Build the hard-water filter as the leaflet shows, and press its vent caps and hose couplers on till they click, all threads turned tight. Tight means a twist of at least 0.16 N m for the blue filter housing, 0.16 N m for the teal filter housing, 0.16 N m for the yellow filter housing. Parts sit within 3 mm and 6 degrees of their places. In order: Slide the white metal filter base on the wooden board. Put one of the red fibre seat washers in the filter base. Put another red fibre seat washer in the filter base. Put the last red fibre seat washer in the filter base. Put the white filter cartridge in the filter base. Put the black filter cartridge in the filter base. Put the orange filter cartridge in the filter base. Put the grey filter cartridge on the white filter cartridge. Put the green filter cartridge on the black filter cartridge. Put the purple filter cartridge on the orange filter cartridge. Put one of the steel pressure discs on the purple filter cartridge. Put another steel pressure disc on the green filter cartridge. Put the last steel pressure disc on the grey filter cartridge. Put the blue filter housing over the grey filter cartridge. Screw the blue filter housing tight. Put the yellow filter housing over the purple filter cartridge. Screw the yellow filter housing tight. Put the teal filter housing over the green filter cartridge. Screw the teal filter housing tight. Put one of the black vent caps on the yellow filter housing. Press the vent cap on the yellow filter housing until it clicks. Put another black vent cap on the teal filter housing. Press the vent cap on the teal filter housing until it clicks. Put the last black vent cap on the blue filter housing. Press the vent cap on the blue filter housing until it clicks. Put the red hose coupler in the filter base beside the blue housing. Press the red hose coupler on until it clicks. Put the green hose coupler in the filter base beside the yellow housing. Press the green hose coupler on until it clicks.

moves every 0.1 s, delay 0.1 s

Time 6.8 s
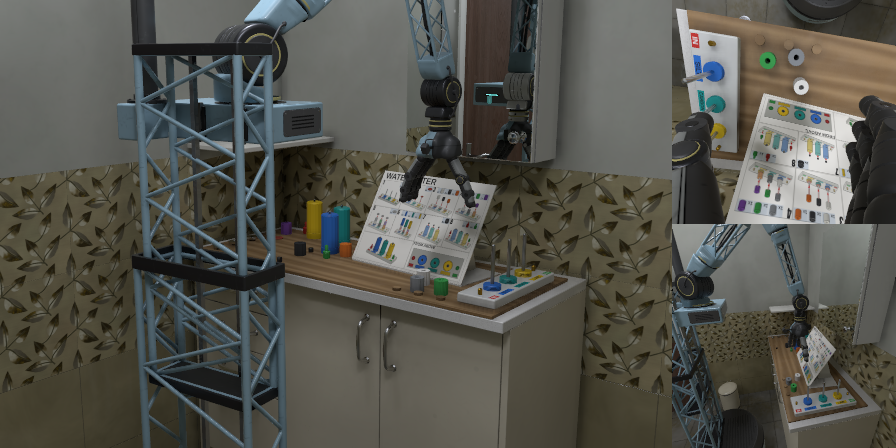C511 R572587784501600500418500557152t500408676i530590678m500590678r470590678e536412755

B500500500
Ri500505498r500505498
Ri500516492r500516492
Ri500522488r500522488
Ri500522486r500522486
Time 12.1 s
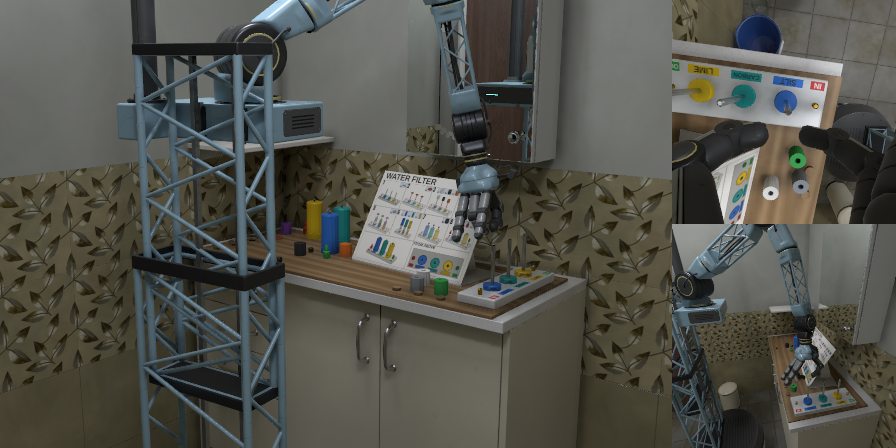C511 R602606758520597486444500417030t500472658i530624658m500525660r470624658e552430754

R507506494499490499500e501506504
R507509493500490498500e498509516
R506512495500491498500e494512528
R503508498499495499500
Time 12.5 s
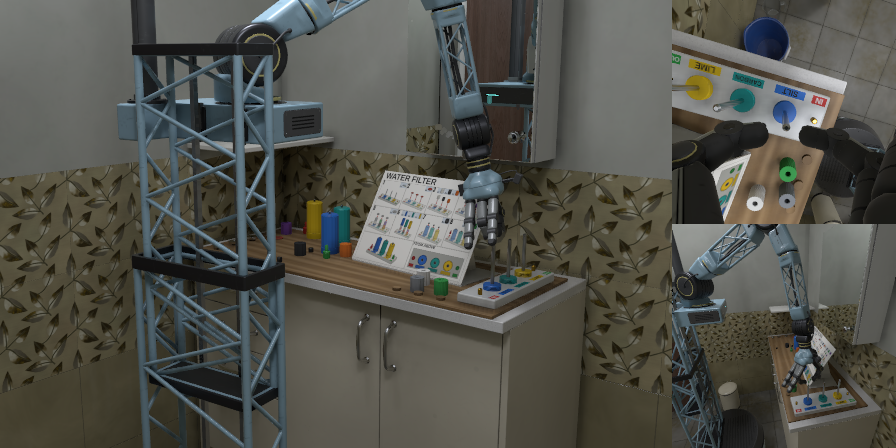C511 R605610756524596489457500410030t500472658i530624658m500525660r470624658e552433757

R502502500499498499500
hold
R499500499
hold
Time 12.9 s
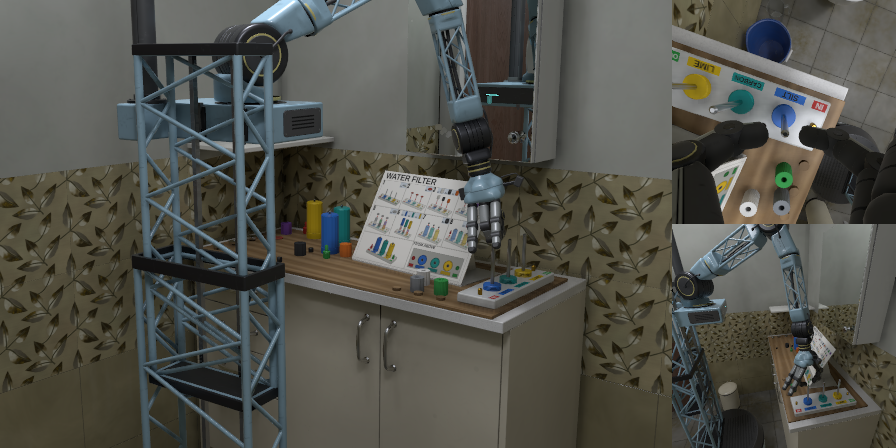C511 R606611755525596489460500409030t500472658i530624658m500525660r470624658e550435763

R499501500
R498508499
R495517500
R496524500
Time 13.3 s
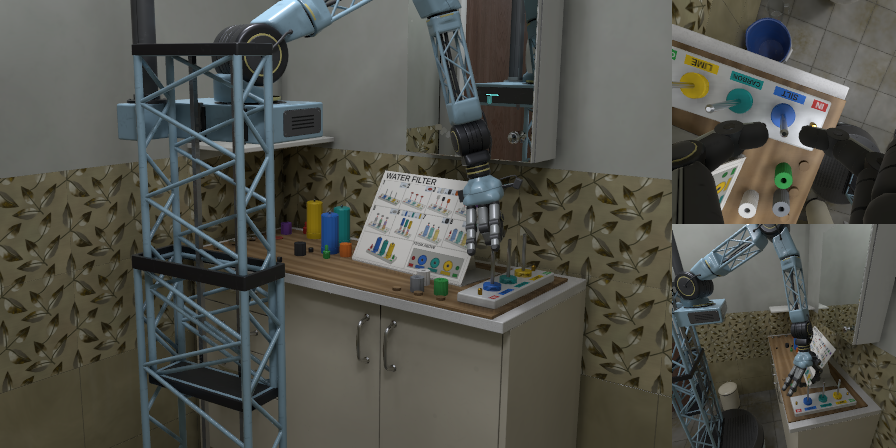C511 R605613755525596489460500409030t500472658i530624658m500525660r470624658e550437766

R499527501
R500528499
R501528499
R500527500
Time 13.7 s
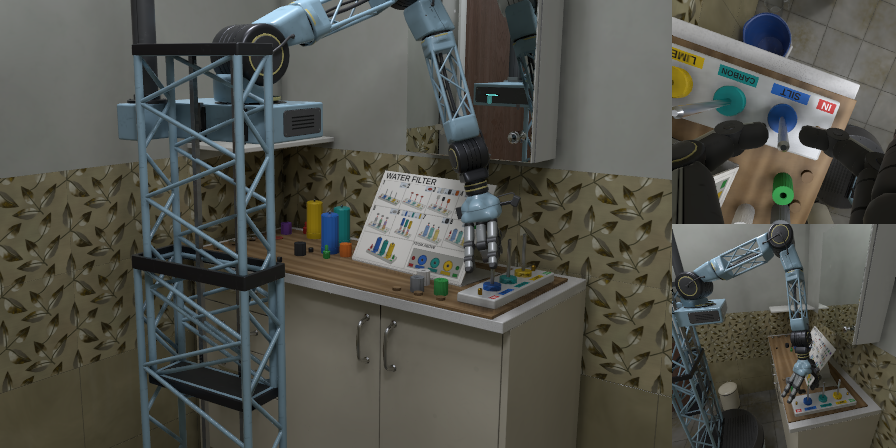C511 R604625755525596489460500409030t500472658i530624658m500525660r470624658e547449780

R500524501
R500518500
R500513500
R500507500
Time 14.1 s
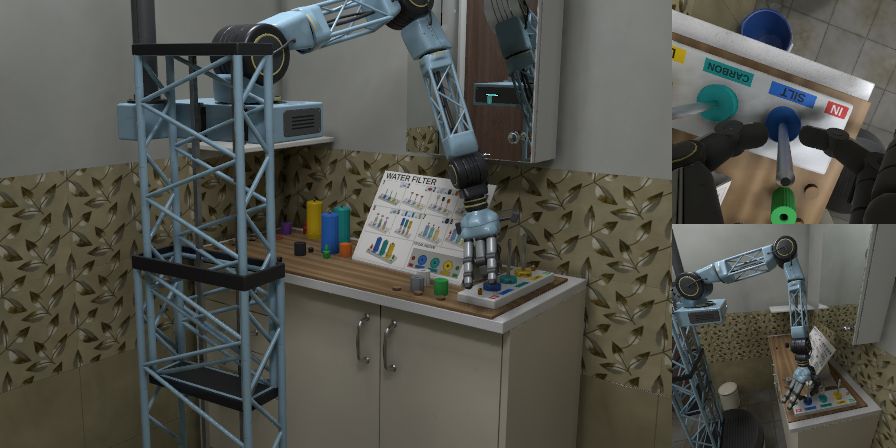C511 R604634755525596489460500408030t500472658i530624658m500525660r470624658e546461787

hold
hold
hold
R500498500t500503500m500497500
R500498499t500505500m500495500
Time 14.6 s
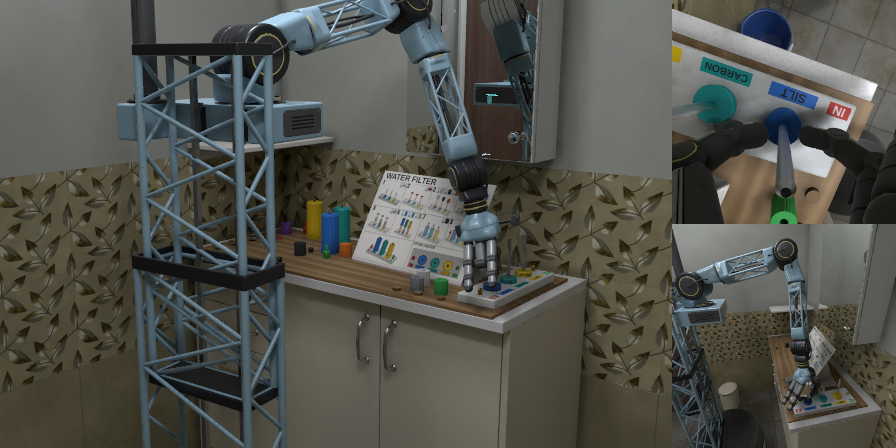C511 R604635755525596489460500408030t500472658i530624658m500525660r470624658e546464789

R499498499t500505500
Rt500504500m500495500
Rt500503500m500495500
Rt500503500m500495500
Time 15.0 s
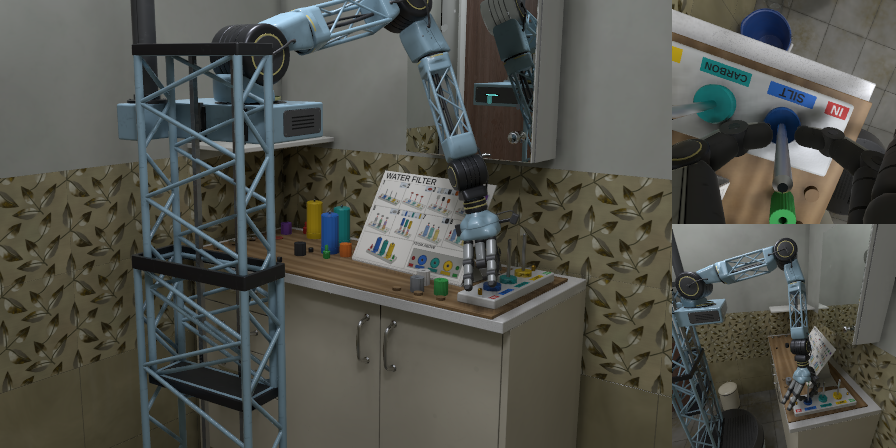C511 R604635755525596489460500408020t500477658i530624658m500520660r470624658e545463789

Rt500503500m500495500
Rt500504500m500495500
Rt500504499m500495500
Rt500504499m500495500
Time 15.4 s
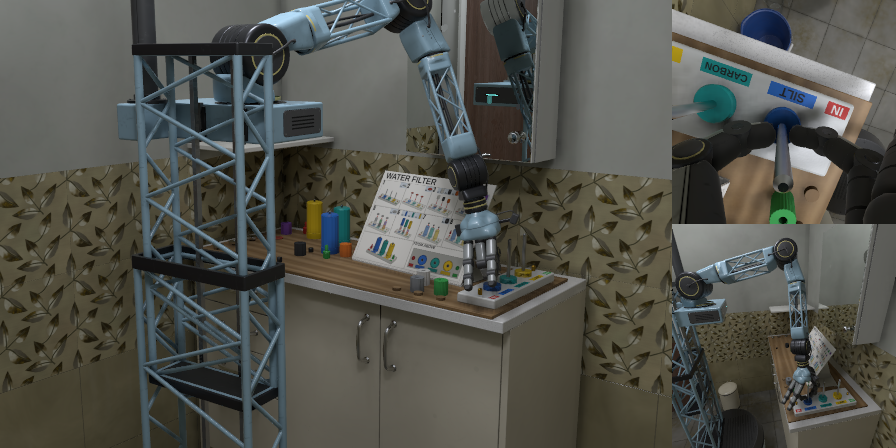C511 R604635755525596489460500408011t500480658i530624658m500514660r470624658e545463789

Rt500504499m500499500
Rt500504498i500499500m500493496r500499500
Rt500513492i500497503m500479486r500497503
Rt500520485i500494505m500468474r500494505
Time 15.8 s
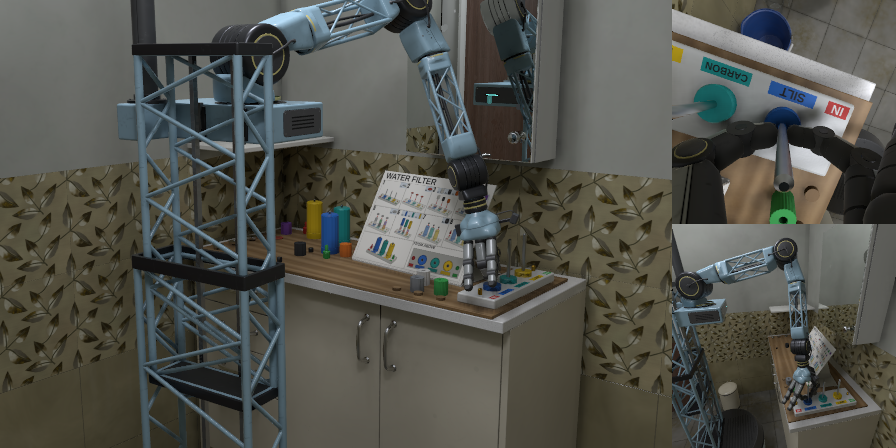C511 R604635755525596489460500408005t500483658i530622660m500511660r470622660e545463789

Rt500522484i500493506m500466471r500493506
Rt500523484i500492506m500465471r500492506
Ri500492506r500492506
Ri500493505r500493505
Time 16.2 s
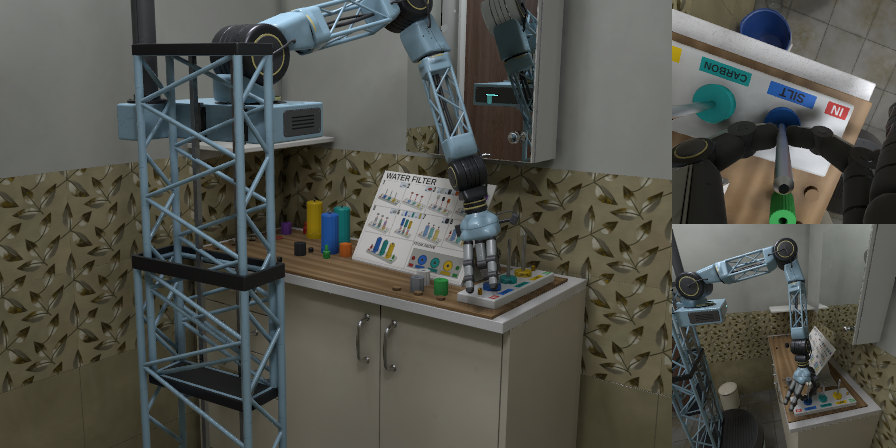C511 R604635755525596488460499408003t500484657i530614666m500511659r470614666e546463789

Ri500494504r500494504
hold
hold
R501498500i500497502r500497502
hold
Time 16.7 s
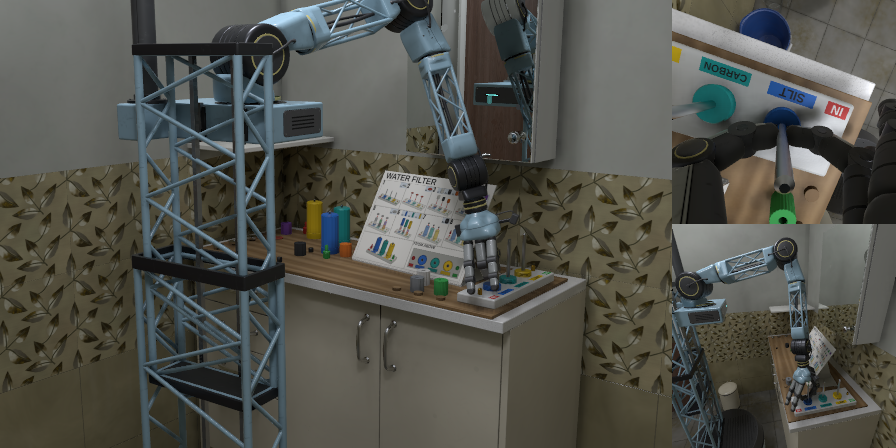C511 R604635755525596488460499408003t500484657i530607671m500511659r470607671e546463789

hold
R501495500
R501492500i500501499m500464470r500501499e502491494
R500490499e502489493
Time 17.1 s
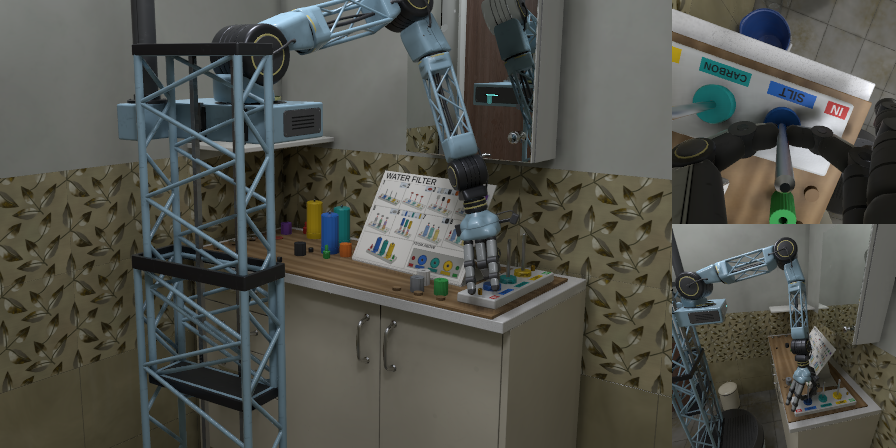C511 R604635755525596488460499408003t500484657i530604673m500511660r470604672e546463788

R499489498i500500499m500464468r500500499e499490497
R496490496t500523483i500497501r500497501e496493502
R494493494i500495502r500495502e493498507
R490494489i500494503m500465468r500494503e489501513
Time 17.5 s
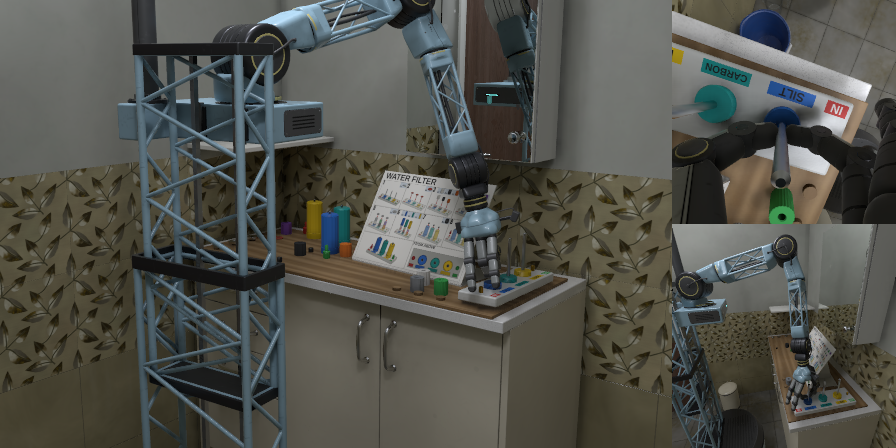C511 R604633755525596488460499408003t500484659i530603672m500510661r470603672e547460787

R487494485t500524481i500494503r500493503e487503516
R488493486i500494503m500466469e488503515
R490495488e492503510
R493498491e495504507
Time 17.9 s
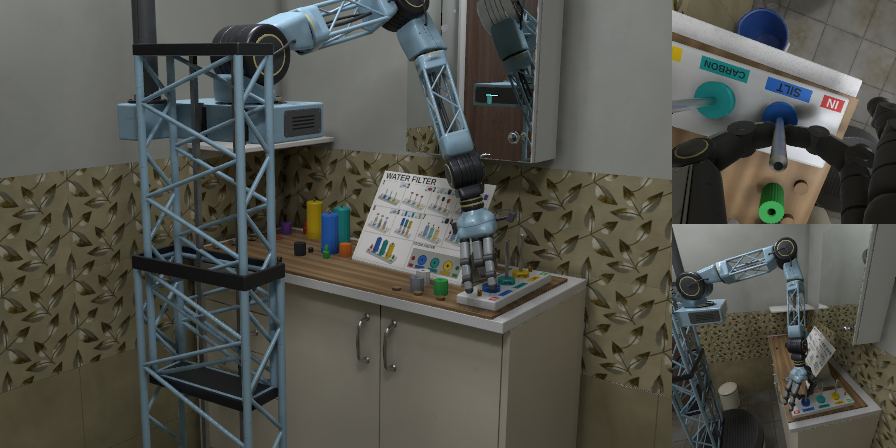C511 R601633751525596489460500408001t500482660i530597676m500507660r470596675e543462791

R495501493e497506505
R495505494e499508504
R496507495e500509503
R496507495e500509503
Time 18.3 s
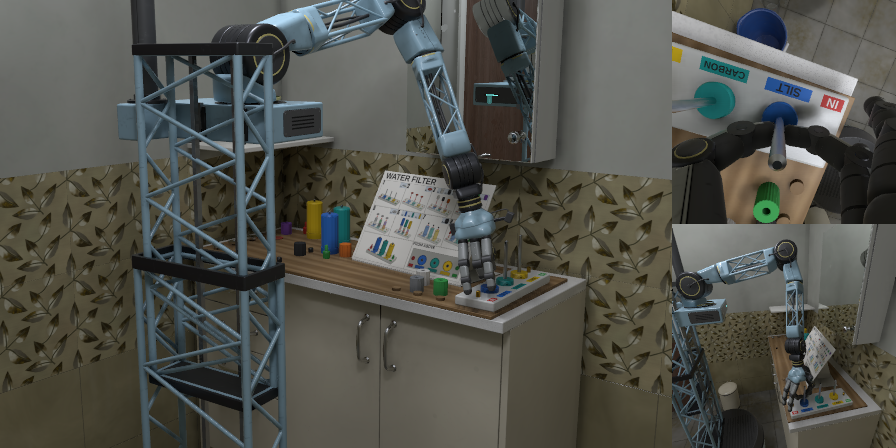C511 R600633750526596489460500408002t500482660i530594677m500507660r470595676e542464793

R497507496e500509503
Re501507501
hold
Rt500520487m500474480
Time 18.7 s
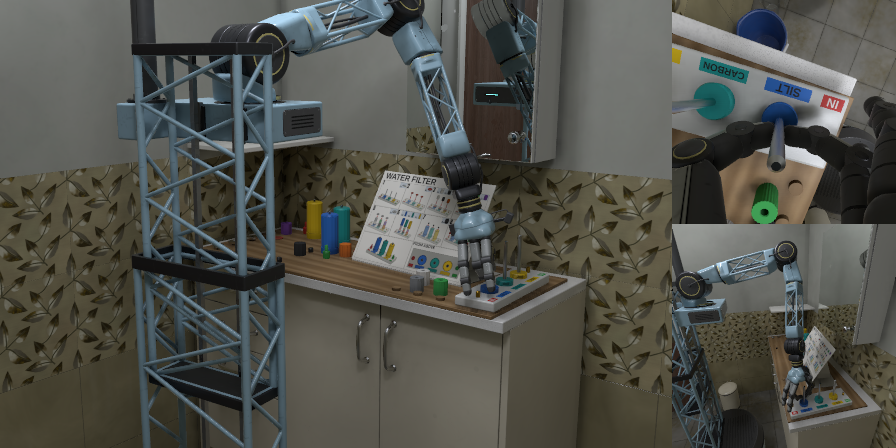C511 R600633749526596489460501408002t500482659i530594677m500507659r470595676e541465794

R497506498t500507496m500490494
R497505498t500499500m500499500
Rm500501500
R498503498500500501500t500499500
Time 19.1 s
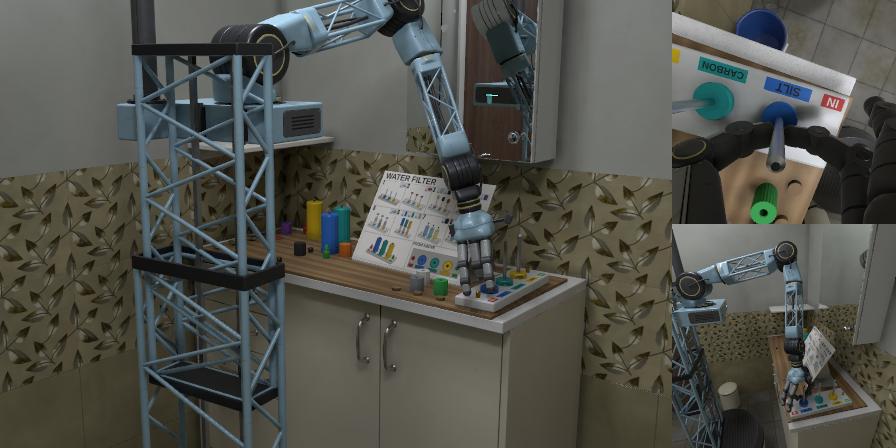C511 R599634749526596489460500409002t500481659i530594677m500507659r470595676e541465794

Rt500499500m500502500
Rt500497500m500504500
Rt500494500i500510495m500509501r500510495
Rt500491499i500517491m500512501r500516491
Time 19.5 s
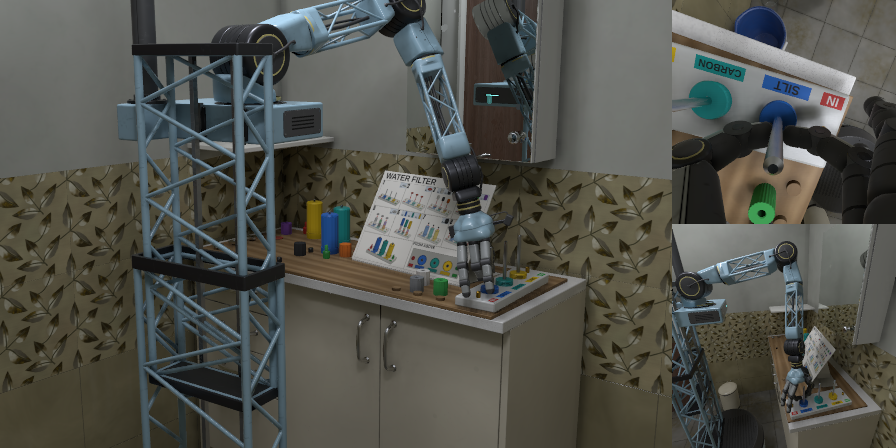C511 R599634749525596489460500408006t500479659i530594677m500509659r470595676e542466794

Rt500490499i500519489m500513501r500517490
Rt500490500i500516489m500513500r500515490
Rt500491500i500512490m500513500r500512492
Rt500495500i500510492m500509500r500509493
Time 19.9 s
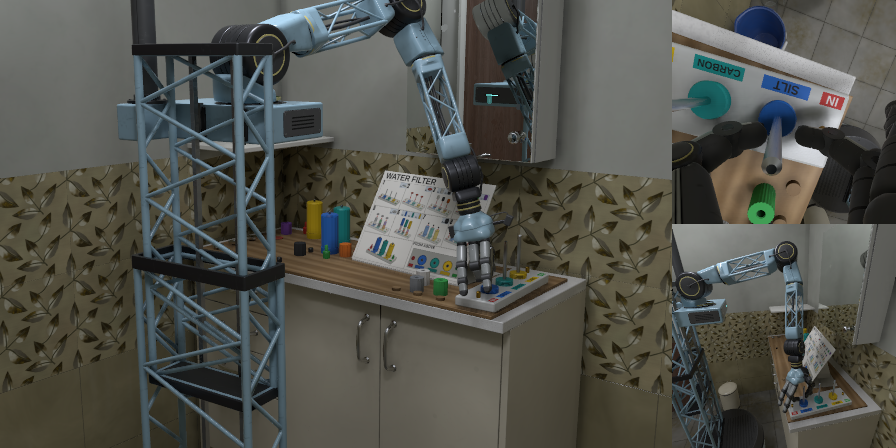C511 R599634749525596489460500409031t500469658i530614666m500523660r470613665e542466794

Rt500498500r500506495
Rt500501500
Ri500501499r500503498
R500501500
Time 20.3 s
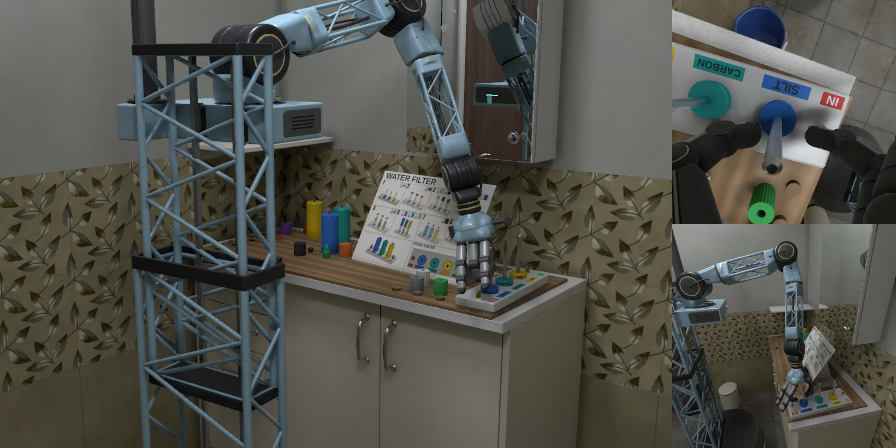C511 R599634749525596489460500409044t500465658i530624657m500532660r470623658e542466794

hold
Ri500502498
hold
hold
R497494504
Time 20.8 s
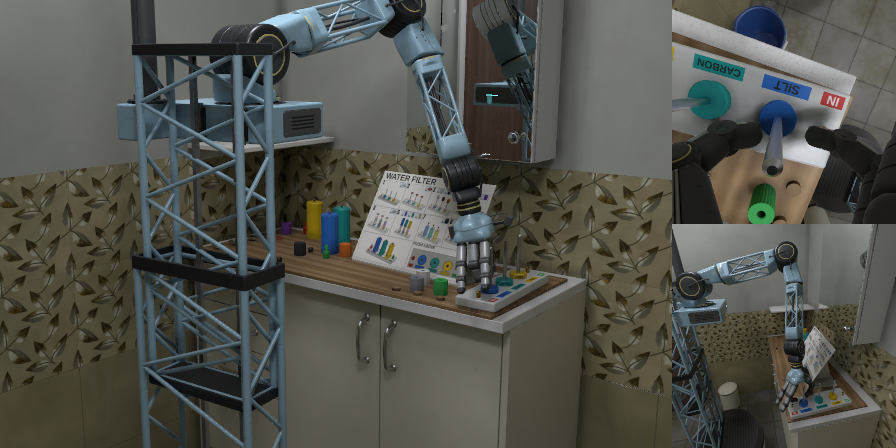C511 R599635749525596489460500409043t500466658i530623659m500532660r470625657e542466794

R494488509500501500500
R487485519500503500500
R479486528500505500500
R474486538500505500500
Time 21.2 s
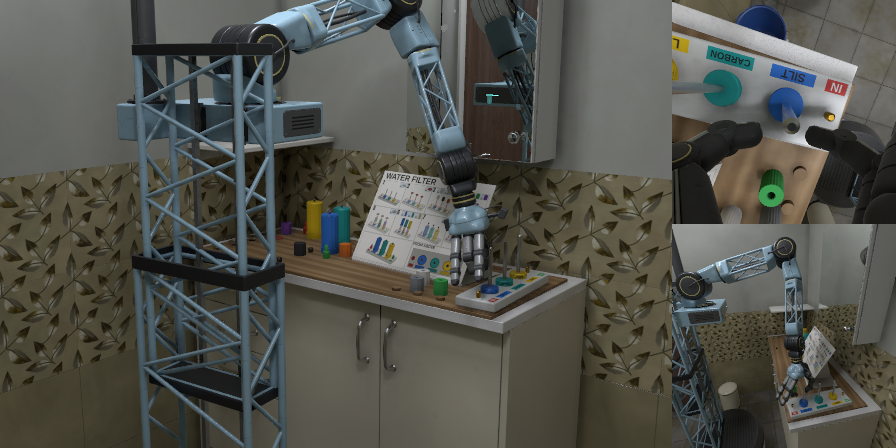C511 R595630754525596489457500410043t500466658i530623659m500532660r470625657e540461794

R470486543500506500500
R468487545500507500500
R468488545500507500500
R468489545500506501500
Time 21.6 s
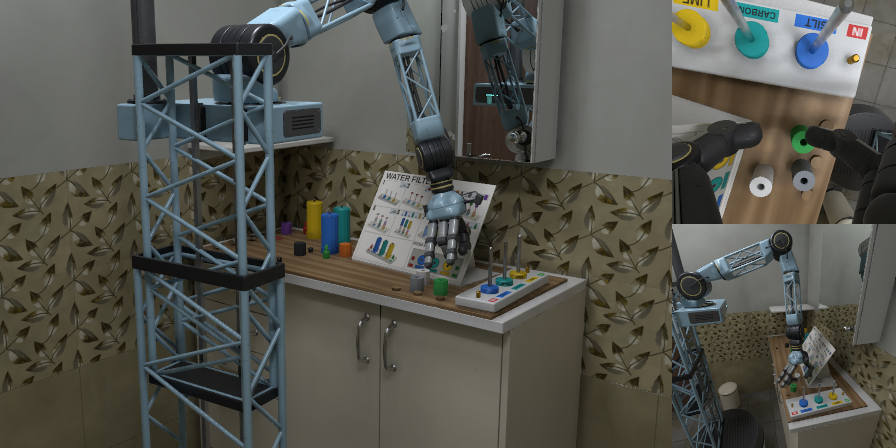C511 R582624772524596486449501414043t500466658i530623659m500532660r470625657e530451799

R469489545500506501500
R470488545500506500500
R469488545500506500500e485485503
R468488546500506501500e486487503
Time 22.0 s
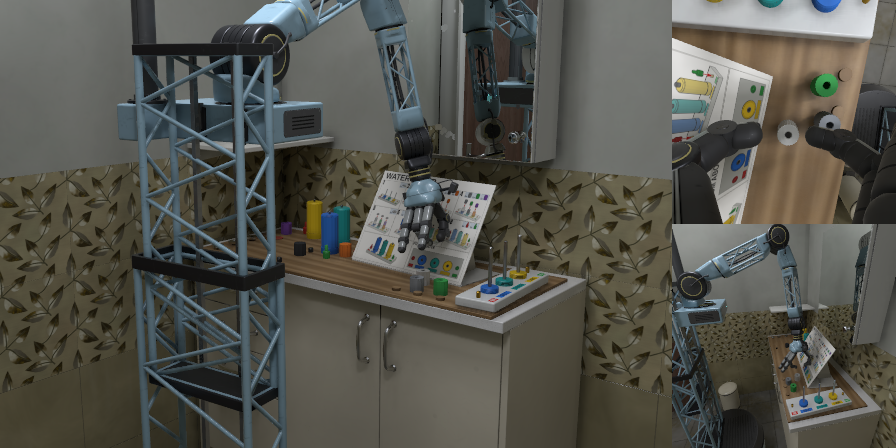C511 R569619792523596484441501419043t500466658i530623659m500532660r470625657e522442800

R469489545500507501500e487489503
R469489545500507500500
R469489545500506500500
R469488546500506500500
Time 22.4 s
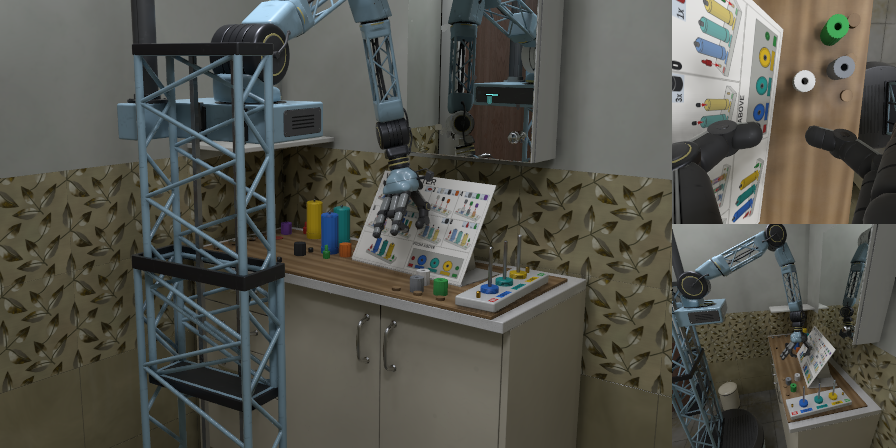C511 R555614811521596482433501426043t500466658i530623659m500532660r470625657e515437803

R470488545500507501500
R470489545500507501500
R470489545500506500500
R469489545500506500500
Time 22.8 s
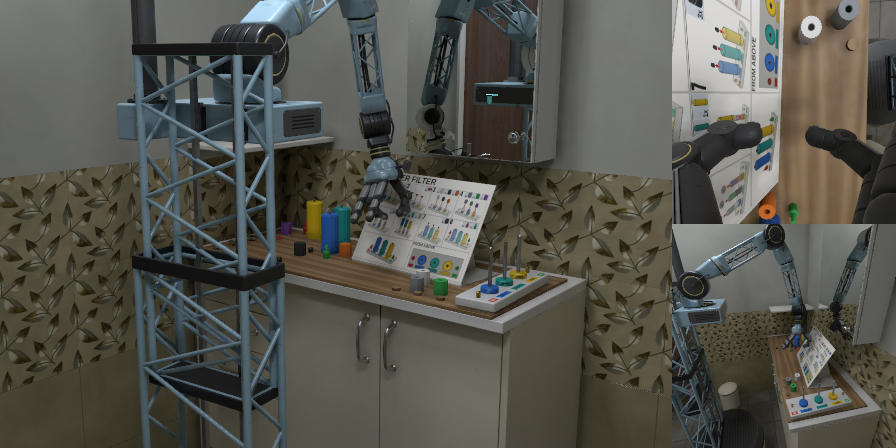C511 R542609830519596480426500433043t500466658i530623659m500532660r470625657e509436805

R468489546501506500500
R470489545500506500500e480504512
R470488545500506500500
R470489546500507500500
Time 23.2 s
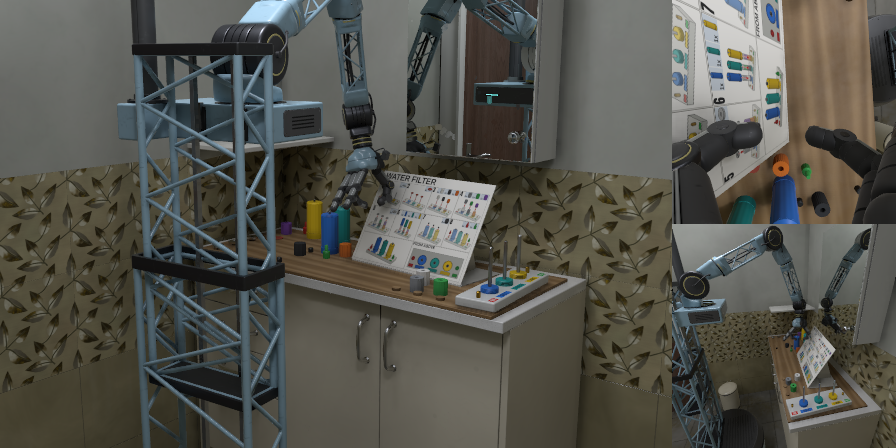C511 R529604849517596478420500440043t500466658i530623659m500532660r470625657e501437810

R471489547501507500500
R473491547500506500500
R475492549500506500500
R477494551500507500500
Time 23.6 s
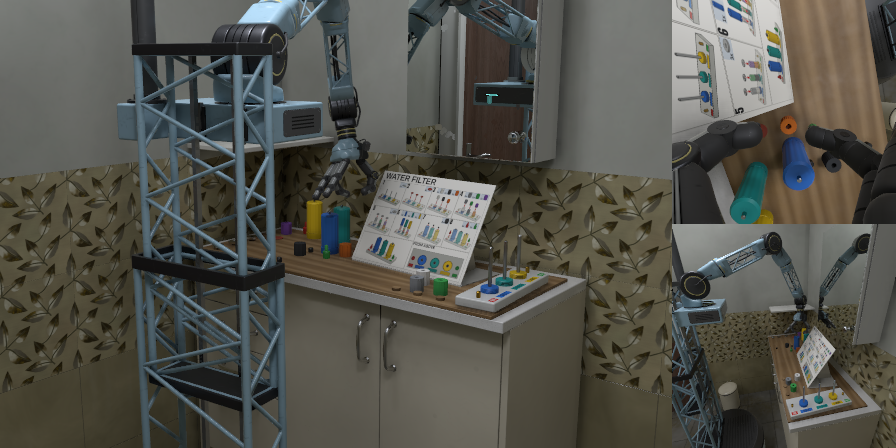C511 R517600869515596476415500448043t500466658i530623659m500532660r470625657e494441815

R479495551500507500500
R480495550501507500500
R481495547501506500500
R483496538500504500500
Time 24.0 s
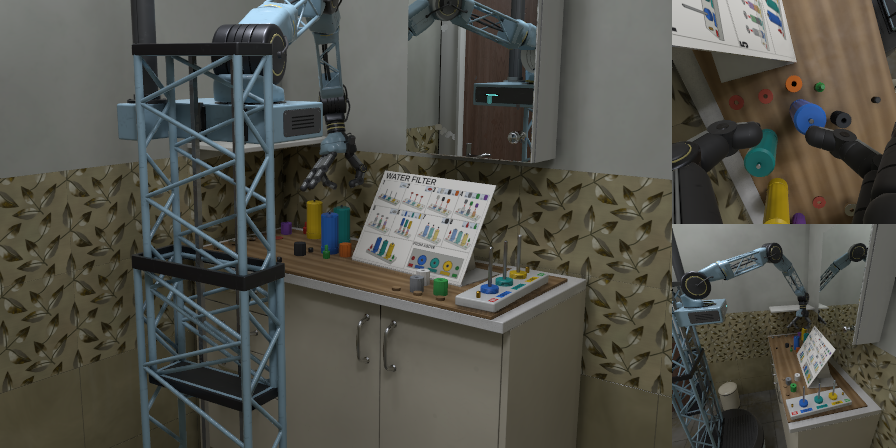C511 R508597891512596475410500457043t500466658i530623659m500532660r470625657e489452822

R488498527500503500500
R494499514
hold
hold
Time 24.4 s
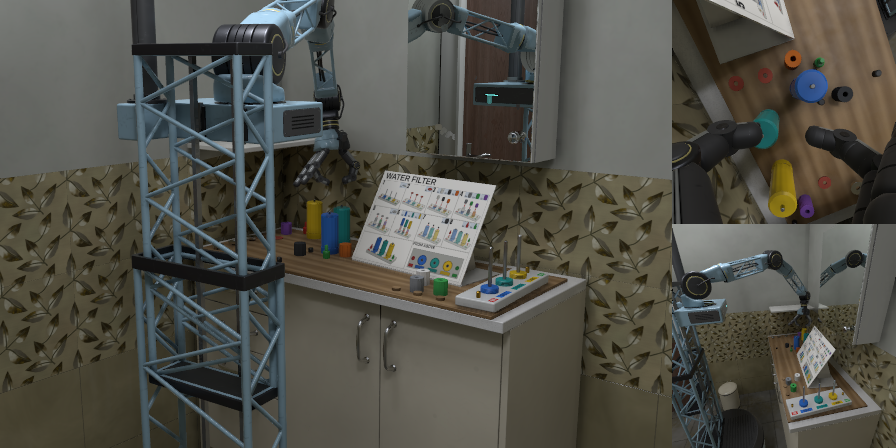C511 R503596901511596474408500461043t500466658i530623659m500532660r470625657e485461826

hold
hold
R503496500501503500500
R506494501501507501500
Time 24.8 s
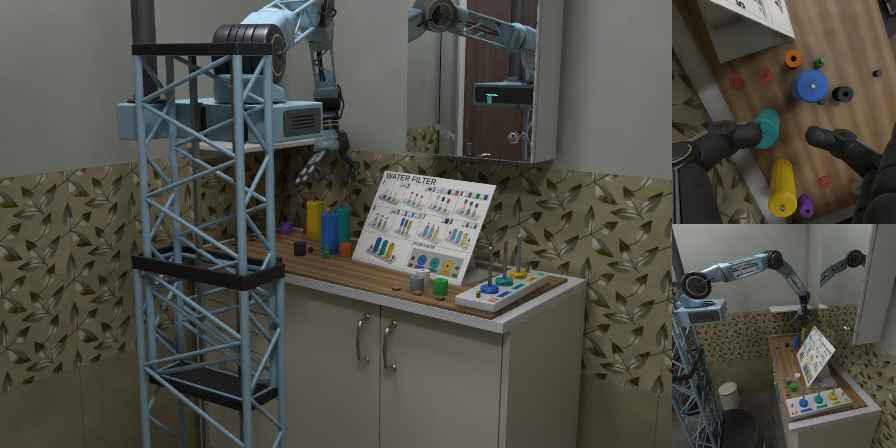C511 R503596901511596475408500461043t500466658i530623659m500532660r470625657e485461826

R511499502502513501500
R515508503503519501500
R518513505503524501500
R521515505504527501500
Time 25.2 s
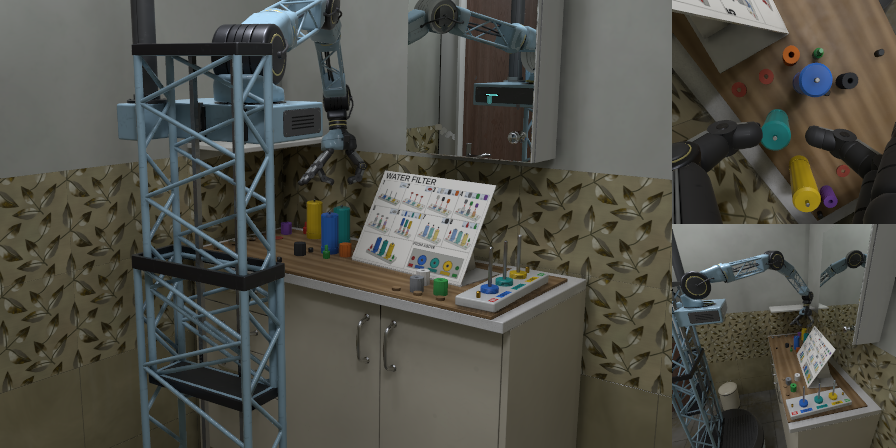C511 R508597902504597476402500482043t500466658i530623659m500532660r470625657e489462825

R522518505505528500500
R521519504505528500500
R521519505504528499500e511515499
R521519504504528499500e509514500
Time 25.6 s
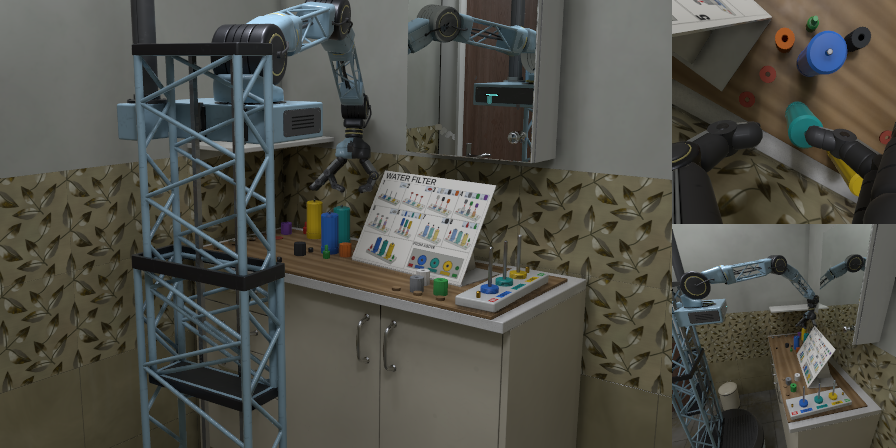C511 R516605904495598482403499524043t500466658i530623659m500532660r470625657e496469825

R521519505505528498500
R521520503504528498500
R521520504504528498500
R522521503504527497500
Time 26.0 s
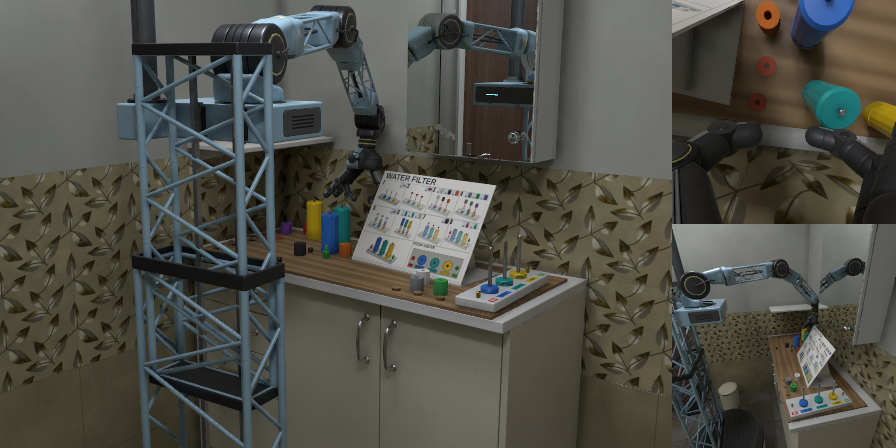C511 R525613906492599490421499561043t500466658i530623659m500532660r470625657e499476825

R521526498503526496500
R519532493503524496500
R514534489503519496500
R510531488502513496500
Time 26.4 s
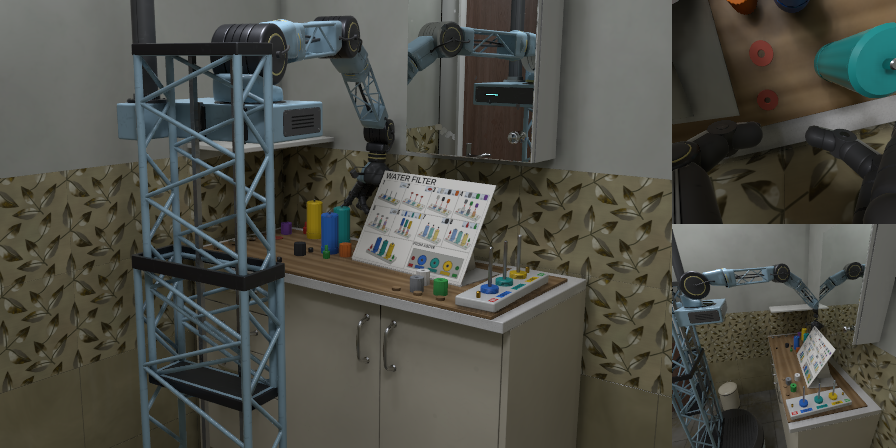C511 R534625905494600497449499586043t500466658i530623659m500532660r470625657e502483825

R505529488501509497500
R502529490501507497500
R501527492501505497500
R500523493501504498500
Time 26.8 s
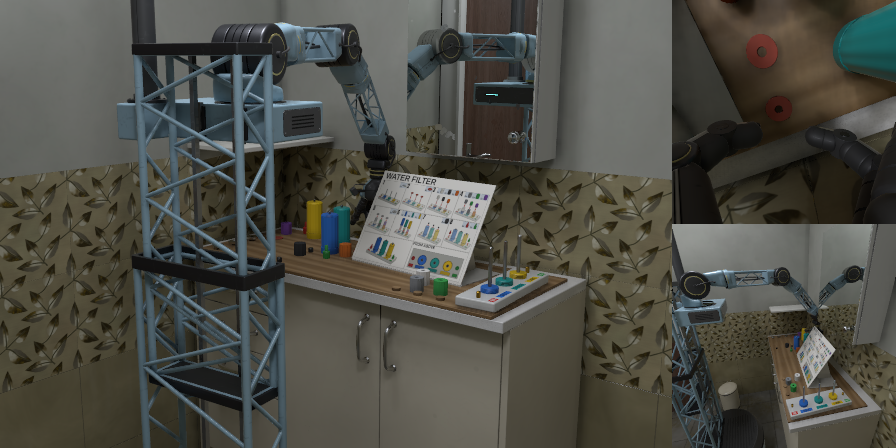C511 R536638901498600499461500592043t500466658i530623659m500532660r470625657e502488825

R499512497
hold
hold
R500500500500500499500
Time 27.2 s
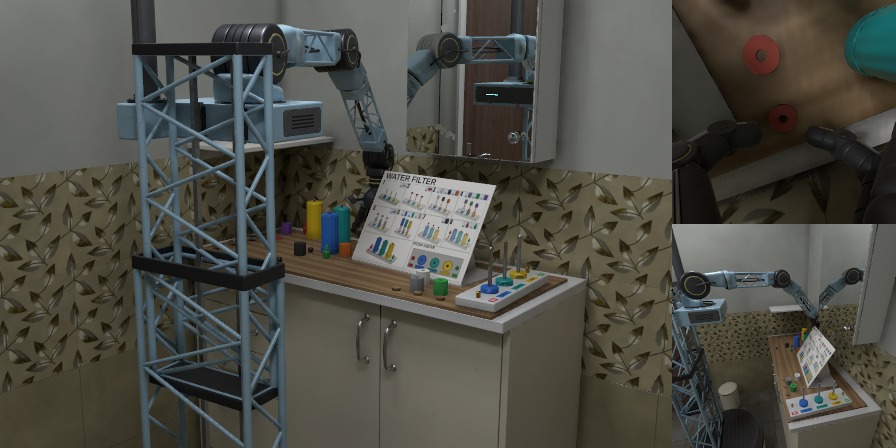C511 R536642900499600500464500593043t500466658i530623659m500532660r470625657e501492826

hold
hold
R501506499
R501512499
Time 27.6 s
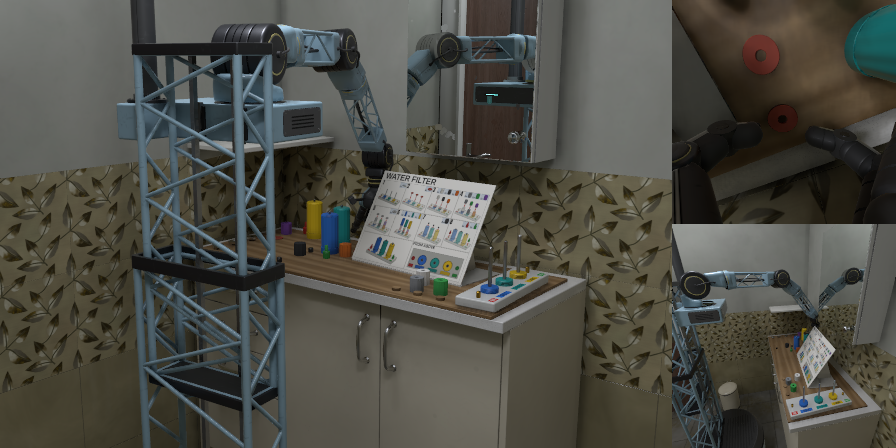C511 R536643900500600500464500593043t500466658i530623659m500532660r470625657e500492826

R500514500
R500510501
R500508500
R500506499
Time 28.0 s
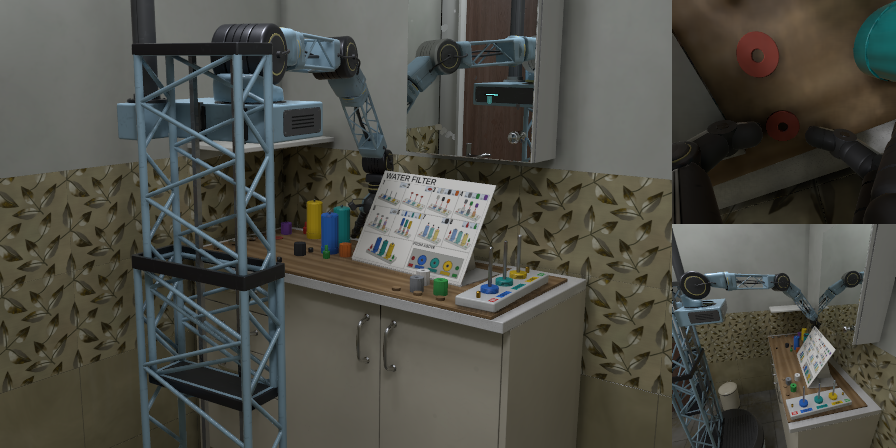C511 R536648900500600500464500593043t500466658i530623659m500532660r470625657e501497826

hold
R500501500
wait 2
R499501500t500503500i500502498m500499501
Rt500506500m500495501
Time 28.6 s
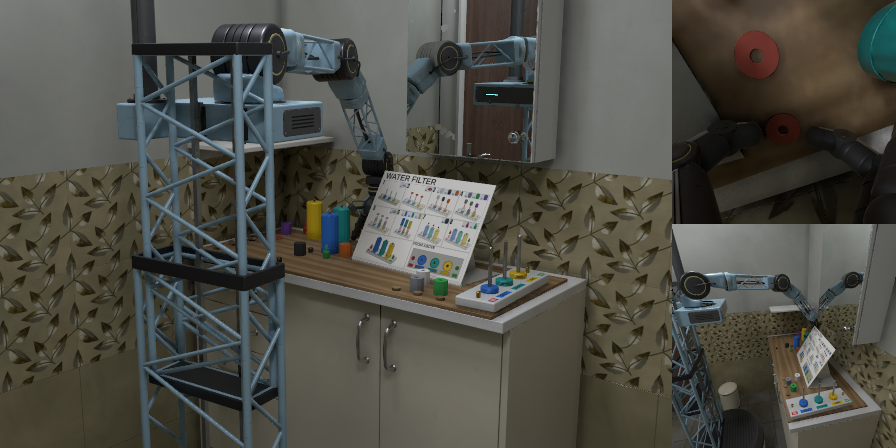C511 R536649900500600500464500593043t500466658i530623659m500532659r470625657e501498826

R499501499t500509500m500492501
Rt500510500m500489500
Rt500500499i500502498m500498499r500499501
Rt500501499i500499500m500496498r500497503
